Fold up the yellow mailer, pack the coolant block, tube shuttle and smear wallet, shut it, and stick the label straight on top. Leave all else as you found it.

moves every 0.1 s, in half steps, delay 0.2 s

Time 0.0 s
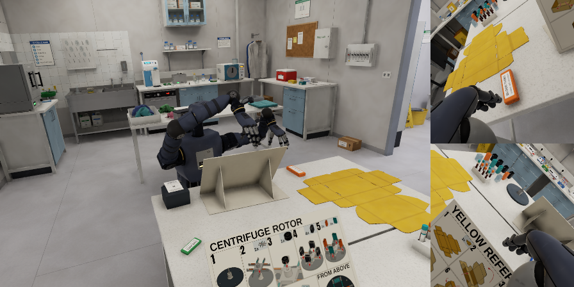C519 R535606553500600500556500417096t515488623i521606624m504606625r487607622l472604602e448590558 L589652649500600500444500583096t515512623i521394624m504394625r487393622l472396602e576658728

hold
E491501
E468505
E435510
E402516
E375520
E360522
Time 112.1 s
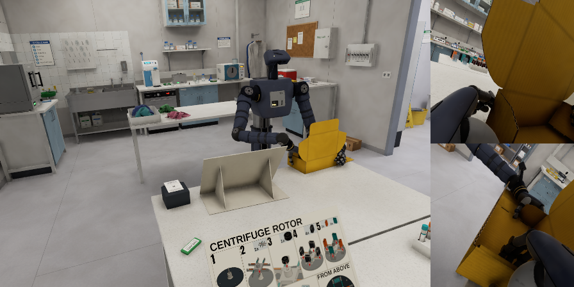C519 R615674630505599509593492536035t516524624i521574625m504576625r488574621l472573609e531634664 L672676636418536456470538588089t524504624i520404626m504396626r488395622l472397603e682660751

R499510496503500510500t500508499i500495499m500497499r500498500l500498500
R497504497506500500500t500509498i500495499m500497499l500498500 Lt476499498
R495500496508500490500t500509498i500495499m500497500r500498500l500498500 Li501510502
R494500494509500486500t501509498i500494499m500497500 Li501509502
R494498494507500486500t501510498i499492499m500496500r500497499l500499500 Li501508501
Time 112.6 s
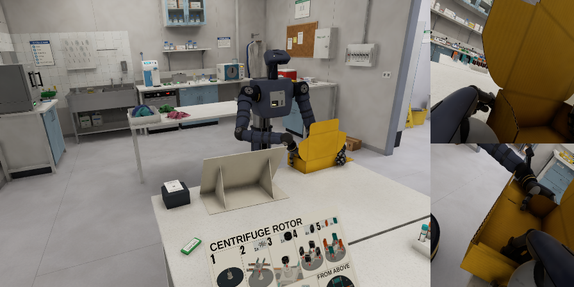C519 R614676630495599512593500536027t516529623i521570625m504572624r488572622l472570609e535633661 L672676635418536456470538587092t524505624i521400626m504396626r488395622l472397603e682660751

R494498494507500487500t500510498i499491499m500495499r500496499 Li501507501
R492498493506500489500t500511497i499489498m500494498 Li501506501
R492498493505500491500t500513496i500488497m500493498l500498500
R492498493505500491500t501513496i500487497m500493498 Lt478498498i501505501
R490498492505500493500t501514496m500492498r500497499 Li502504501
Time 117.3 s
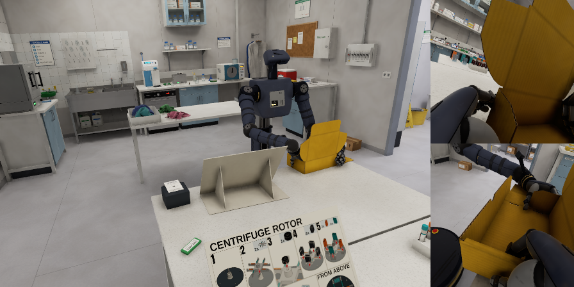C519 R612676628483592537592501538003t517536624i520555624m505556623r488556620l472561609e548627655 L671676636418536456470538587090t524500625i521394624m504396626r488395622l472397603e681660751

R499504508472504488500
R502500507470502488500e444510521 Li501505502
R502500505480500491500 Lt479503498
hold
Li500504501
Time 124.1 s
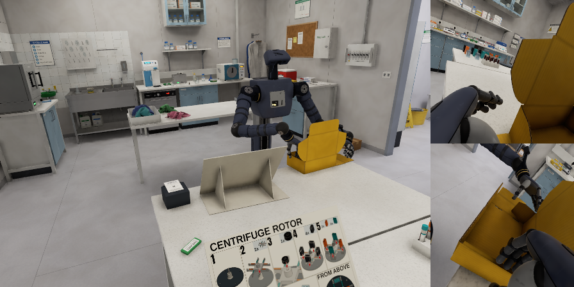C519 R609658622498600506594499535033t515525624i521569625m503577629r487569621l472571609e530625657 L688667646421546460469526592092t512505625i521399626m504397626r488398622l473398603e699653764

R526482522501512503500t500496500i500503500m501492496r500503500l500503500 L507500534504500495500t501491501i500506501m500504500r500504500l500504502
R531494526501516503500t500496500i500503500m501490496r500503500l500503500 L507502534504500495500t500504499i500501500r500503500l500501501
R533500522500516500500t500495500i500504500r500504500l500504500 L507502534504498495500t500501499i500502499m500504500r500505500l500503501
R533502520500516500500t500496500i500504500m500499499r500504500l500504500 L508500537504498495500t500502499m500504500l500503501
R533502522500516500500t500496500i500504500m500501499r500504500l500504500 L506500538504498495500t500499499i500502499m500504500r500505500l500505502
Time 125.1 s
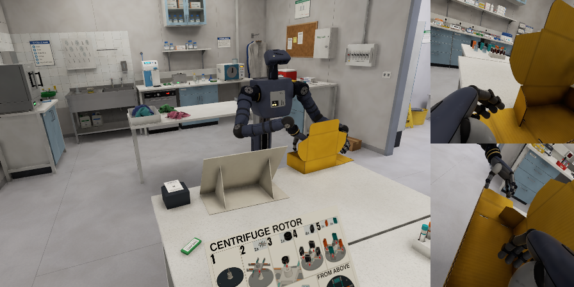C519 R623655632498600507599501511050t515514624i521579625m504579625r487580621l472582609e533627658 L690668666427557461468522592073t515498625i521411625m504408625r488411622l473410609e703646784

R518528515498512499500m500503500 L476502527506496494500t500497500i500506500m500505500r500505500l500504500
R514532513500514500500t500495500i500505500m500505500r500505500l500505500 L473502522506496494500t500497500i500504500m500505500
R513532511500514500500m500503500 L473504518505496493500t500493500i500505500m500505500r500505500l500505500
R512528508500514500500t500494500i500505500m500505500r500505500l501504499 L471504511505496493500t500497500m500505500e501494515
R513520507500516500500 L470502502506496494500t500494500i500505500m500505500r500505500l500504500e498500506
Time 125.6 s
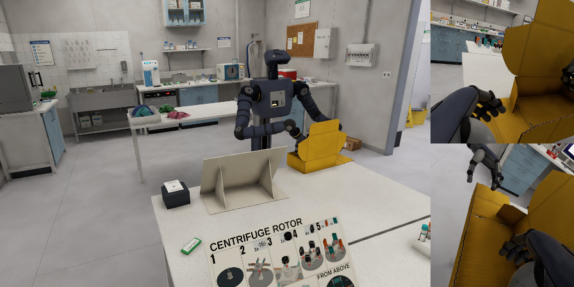C519 R628662635499600508600501500062t514508625i521586625m504586625r487586621l472590609e534631660 L685669672432562461466520592062t515493625i521418625m504415626r488417622l473415609e703643791

R514512503500516500500t501495500i500505500m500505500r500505500l500504499 L468500493506494494500m500505500l500503500
R513510498500514500500t501496500i500504500m500504500r500504500 L469498487504494495500t500496500i500504500m500505500r500504500l500503500
R512518491498516499500t500495500i500505500m500505500r500505500l500504498 L473498486501496496500t500496500m500504500
R511526487499516497500t500496500i500504500m500504500l500504498 L479498486501496496500t500496500
R510534491501512498500r500503500 Lt500496500i500502500
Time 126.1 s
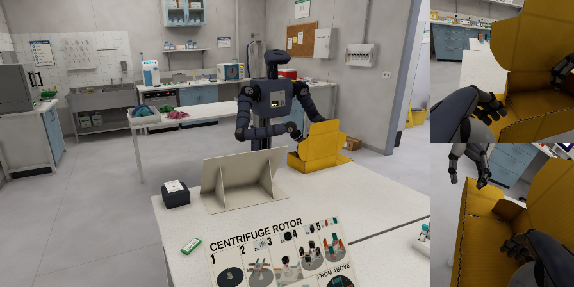C519 R631666636500600508599501486076t515501625i521593625m504592625r487593621l473593608e536634662 L677669671437567461463518591047t515486625i521424625m504423626r488424622l473421609e700645792

R506538496500508500500 L497500497t501489498i500506499m500503499
R503538499 L500500500t500499500i500499500m500501500
R500532500 Li500498500
R498530499 Lm500499500
R500528500
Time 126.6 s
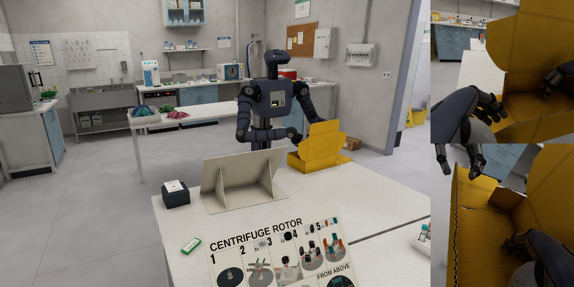C519 R633676634501600507598501478083t515498625i521596625m504596625r487597621l473593608e537638665 L675669670439569461462518591039t515480624i521426625m504426625r488424622l473422609e696648790

R500524500
R497526501m500502501
hold
R496526501m500504502
hold
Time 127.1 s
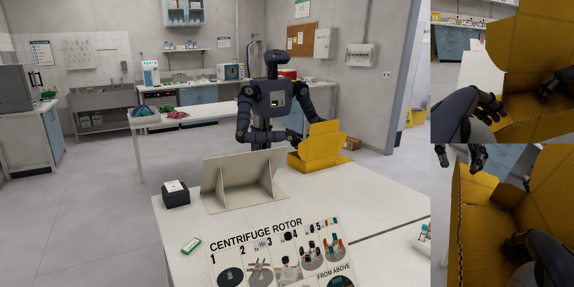C519 R634678634503600506598499478082t515497624i521596625m504593624r487597621l473593608e537639667 L675668670439569460462518591041t515482625i521425625m504425625r488424622l473422609e696648790

Rm500505502
Rm500506502
Rt500502500
Rm500507502
Rm500508502 L501500498
hold
Rm500509502
hold
R497526501m500509502
Rm499510502 L505500485
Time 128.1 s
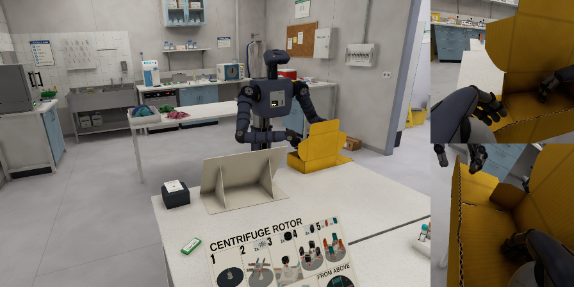C519 R634678634504600505598498478082t515497624i521596625m504594625r487597621l473593608e537639667 L675668670439569461462518591041t515482625i521425625m504425625r488424622l473422609e696648791

L512500466502502501500
Rm500511501 L515500452503506497500
Rm500511501 L515498446503510492500
L508494448501512485500
Rm500512501 L499486449495514479500t500498499
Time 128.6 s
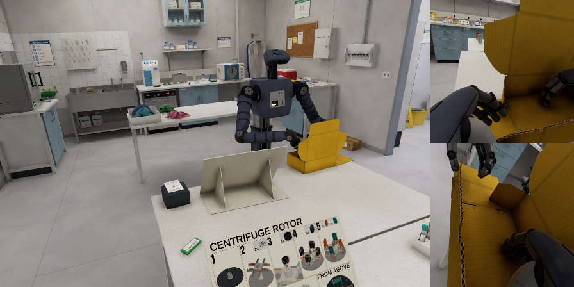C519 R633678634504600505598497478082t515498624i521596625m504594626r487597621l473593608e536639667 L677668662439571464466518592043t515483625i521425625m504425625r488424622l473422609e700649781

L487482453488514475500t500497499
Rt499501501 L477480456485512476500t501496499
Rm500512500 L471484462488510479500t501496499
L466490465493508483500t502496500
L460496469503508491500
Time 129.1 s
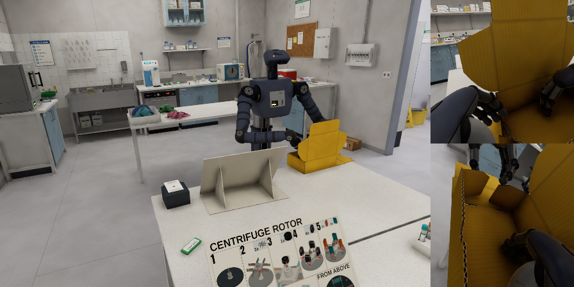C519 R634678634504600505597497478082t515498625i521596625m504596626r487597621l473593608e536640667 L674664652449578464481530593042t514483624i521425625m504425625r488424622l473422609e702650771

Rt500502500i500498500m500503500 L457502472515508499500
Rt500508501i500495501m500498500 L459508479525506507500
Rt500515501i500492501m500495500 L460512486530504511500
L463512496534502512500
Rt500513501i500498500 L465512503536502513500m500499500
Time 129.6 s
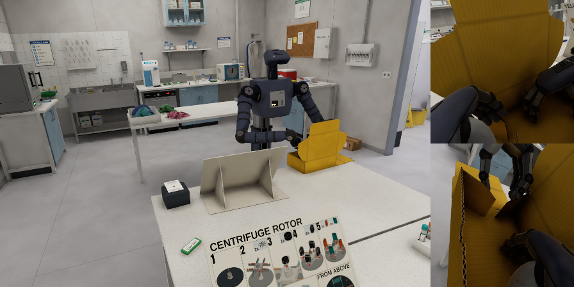C519 R634678634503600505598498478081t515498625i521592626m504596625r487597621l473594607e537639667 L663664647450583476488520597039t515480624i521425625m504426625r488424622l473422609e699652758

Rt500510501i500501500m500496501 L478510503526502509500m499499501
Rt500507501i500502500m500497501 L494508498509500503500t502501501m499499501
Rt500504500i500503499 L515502493491500497500t502502501
Rt500503500i500504499m500498501 L533498490475498491500
L543496492469496487500t500502500m499497500
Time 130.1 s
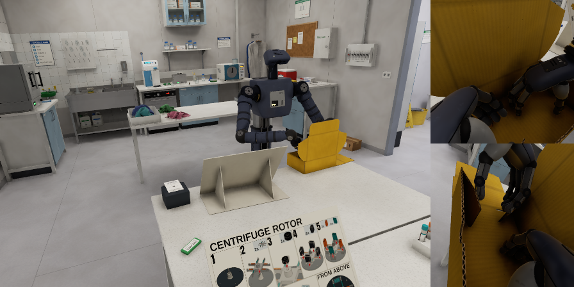C519 R634678634502600506598499478079t515499625i521590626m504597624r487597621l473594607e537639666 L657665648444582492489501599039t516479624i521425625m504426625r488424622l473422609e698652749

Rt500503500 L540496499465496486500t500502500
Rt500502500i500501500 L544496509468496489500t500502500
Ri500501500 L550498520475494498500t500502500
Rt500502500i500501500m501500501 L559502531487488506500t499501500m500501500
L559504542500480513500t499500500
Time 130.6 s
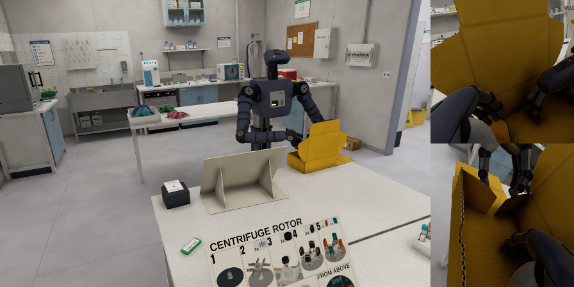C519 R634679634503600506598499478082t515498624i521594625m504596624r487597621l473594607e537639666 L667663648453582468488530595042t516481625i521425625m503424625r488424622l473422609e700652761

Ri500501500 L558506548509474516500
Rt500502501 L556510553514470515500
Rt500501501 L553516555514468513500e473502565
L550522556512468513500e465504564
L550528556512468513500e462502561
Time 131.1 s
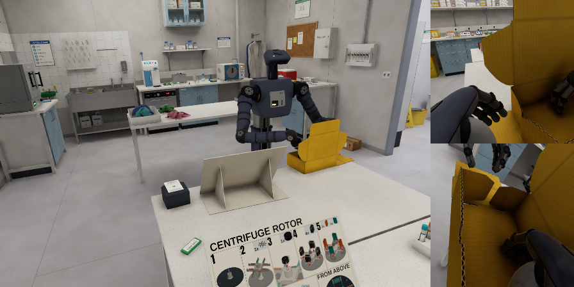C519 R634679634502600506598499478082t515498624i521595625m504596624r487597621l473594607e537639666 L684665662451578460461522589042t515482625i521425625m503425625r488424622l473422609e699650782

L552532556515468512500
L553534555515468512500
L554534553514468513500
L552532552514468513500
L548532551514468513500
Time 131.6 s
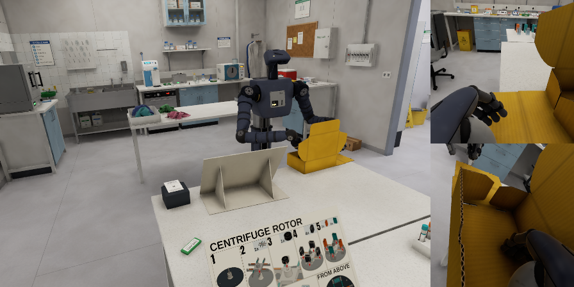C519 R634679634502600506598499478082t515498625i521595625m504596624r487597621l473594607e537639666 L698672678455577455435506575042t515482625i521425625m503425625r488424622l473422609e689649796

L536526538511476510500
L517514517505488504500
hold
L499502496
hold
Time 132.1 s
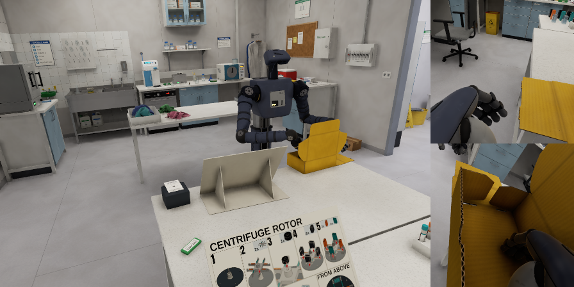C519 R634679634502600506598499478082t515498625i521595625m504596624r487597621l473594607e537639666 L705677686457577452423496563042t515482625i521425625m503425625r488424622l473422609e684649801

hold
L496532494499502502500
L492558493496502505500
L484556490496500505500
L473538486497500501500
L460522480
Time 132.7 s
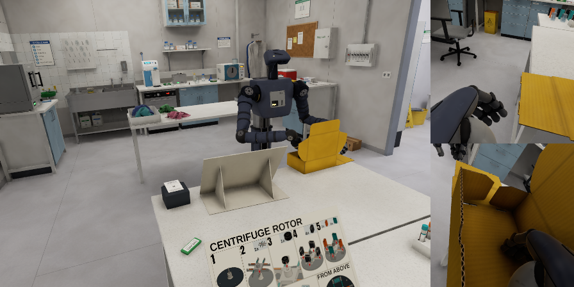C519 R634679634502600506598499478082t515498625i521595625m504596624r487597621l473594607e537639666 L704684685455575451423496564042t515482625i521425625m503425625r488424622l473422609e681650801

L451510477500500500500
L457484479
L467460484
L473454486503500499500
L469458485505500498500
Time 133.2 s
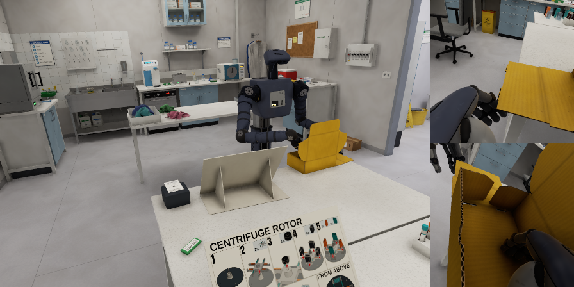C519 R634679634502600506598499478082t515498625i521595625m504596624r487597621l473594607e537639666 L694687681455575451423496564042t515482625i521425625m503425625r488424622l473422609e674654798

L466464482506502496500
L462468480506502496500i501500501
L460472480506500496500
L459474479506500496500
L457478478506502496500i500501500e497510471
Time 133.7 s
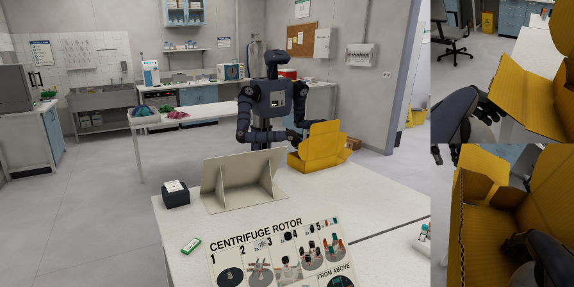C519 R634679634502600506598499478082t515498625i521595625m504596624r487597621l473594607e537639666 L685675677458578453423496564042t515482625i521424626m503425625r488424622l473422609e668658791

L457478478504504495500r500499500e515506476
L462480482503512492500e526502480
L467480484501520490500t500501500i500499500m501499500l500499500e531500483
L475480487499528485500
L481480487497532484500i500498499m500498500r500499500
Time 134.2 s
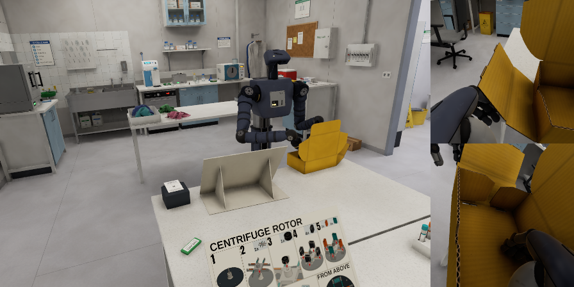C519 R634679634502600506598499478082t515498625i521595625m504596624r487597621l473594607e537639666 L675669673459581458426498568042t515482625i521425626m504425625r488424622l473422609e671660785

L488478487495534483500t500501500
L491474488495534483500t500501500i500498499r500499500l500499500
L495472490495534483500t500501500r500499500
L498476489495534483500t500502500i501498500m500498500r500498500l500498500
L500482489495534483500
